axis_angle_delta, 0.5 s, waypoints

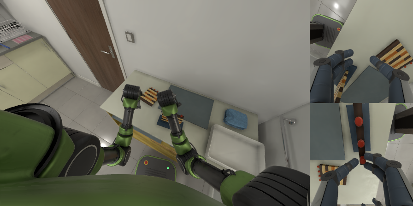R 463 15 207, -2 1 -100, -99 15 2, 10, tips 0 -15 146, 12 14 146, -12 12 147. L 480 221 190, 0 0 -100, 97 26 0, 35, tips 0 27 145, 12 -25 146, -12 -25 147. Base. Camera 102 16 835, 53 11 -84, 21 -98 0

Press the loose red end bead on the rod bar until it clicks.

right position: -0.1 0.0 0.2; gripper: 2.8; thumb: 0.0 -0.8 0.0; index: 0.0 0.9 0.0; middle: 0.0 1.1 0.0
left position: 0.0 0.0 0.0; gripper: 3.5; thumb: 0.0 0.0 0.0; index: 0.0 0.0 0.0; middle: 0.0 0.0 0.0
base: 0.0 0.0 0.0
